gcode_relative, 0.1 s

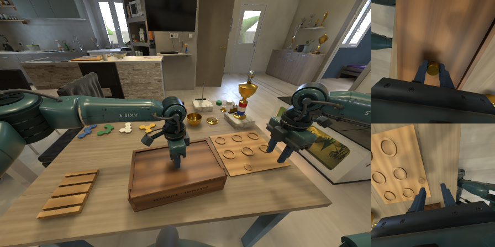R 378 -350 152, -1 0 -100, -99 -12 1, 38. L 422 -10 111, -1 0 -100, 99 13 -1, 29. Base. Camera 116 -10 487, 82 -9 -57, -11 -99 0

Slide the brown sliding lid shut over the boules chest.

T2 G91 G1 X0.1 Y0.0 Z-0.5 A0.0 B0.0 C0.0 S49.8
